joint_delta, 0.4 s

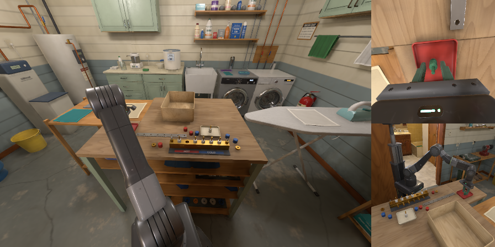R joints -15 54 46 0 80 -52, 719 112 894, 0 0 -100, -92 39 0, 37. Torso joints 357. Base. Camera -85 -30 1415, 76 -28 -58, -35 -94 0

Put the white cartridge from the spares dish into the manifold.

R500484473500543500500 B500500500
